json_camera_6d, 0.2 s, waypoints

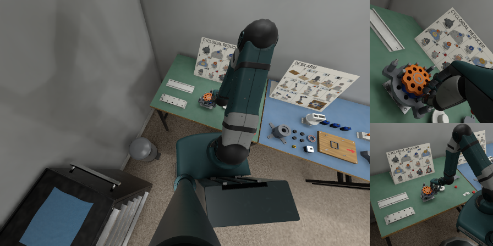R 216 -171 929, 2 33 94, 13 -94 32, 1, tips 15 38 124, 24 54 126, 7 54 125. Base. Camera 926, 0 -36 -93
{"arm": {"position": [0.216, -0.171, 0.929], "rotation": [-0.991, -0.114, 0.065, 0.129, -0.938, 0.322], "gripper": 0.001, "thumb": [0.015, 0.038, 0.124], "index": [0.024, 0.054, 0.126], "middle": [0.007, 0.054, 0.125]}, "base": [0.000, 0.000, 0.000]}

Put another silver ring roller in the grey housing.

{"arm": {"position": [0.216, -0.170, 0.935], "rotation": [-0.991, -0.114, 0.065, 0.129, -0.938, 0.322], "gripper": 0.000, "thumb": [0.015, 0.043, 0.123], "index": [0.024, 0.051, 0.124], "middle": [0.006, 0.052, 0.124]}, "base": [0.000, 0.000, 0.000]}
